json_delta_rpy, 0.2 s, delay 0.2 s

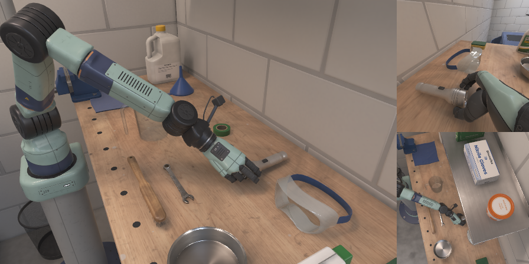R 500 502 28, -7 61 -79, 99 12 0, 50, tips 15 15 124, 24 80 125, 6 80 125, -10 40 66, -21 39 59. Camera 1003 112 518, -78 38 -51, 45 89 -2

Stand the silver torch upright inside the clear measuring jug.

{"arm": {"grip": 0.37, "thumb": {"thumb_x": 0.1, "thumb_y": 2.6, "thumb_z": 0.0}, "index": {"index_x": 0.0, "index_y": -4.0, "index_z": 0.0}, "middle": {"middle_x": 0.0, "middle_y": -2.9, "middle_z": 0.0}}}
